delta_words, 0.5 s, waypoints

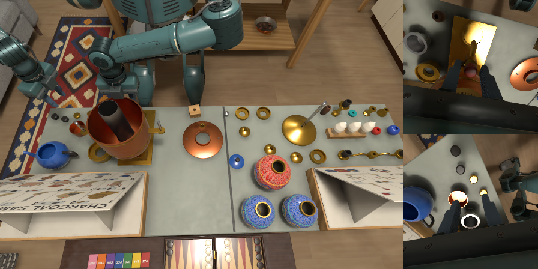R -488 626 436, 1 100 1, 23 -1 97, 38. L -234 605 410, 0 100 -3, 100 0 3, 33. Base. Camera 770, 2 90 44, 100 -2 0

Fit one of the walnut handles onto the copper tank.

R right 37 down 15 away 7 L right 40 up 34 away 10 ccw 3 B500500500
